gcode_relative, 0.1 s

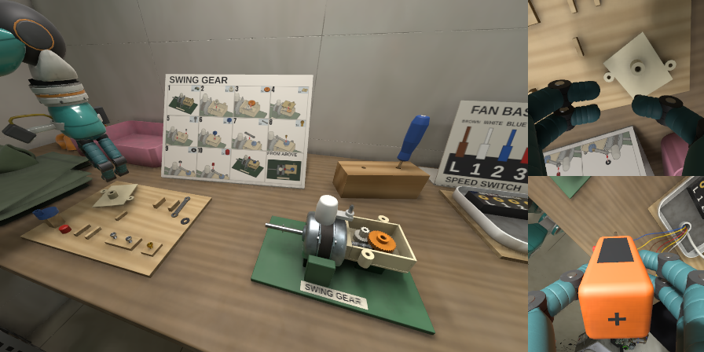R 335 -332 326, -1 0 -100, 67 -74 0, 36, tips 0 -26 145, 12 26 146, -12 26 146. L 489 370 87, 5 1 -100, 45 89 4, 26, tips 0 22 129, 12 -21 131, -12 -21 131. Base. Head 5 32. Camera 197 8 286, 84 8 -53, 9 -100 0

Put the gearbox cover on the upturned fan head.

T1 G91 G1 X0.0 Y0.0 Z0.0 A0.0 B0.0 C0.0 S20.6
T2 G91 G1 X2.4 Y8.3 Z-6.2 A-0.7 B1.0 C7.2 S26.7
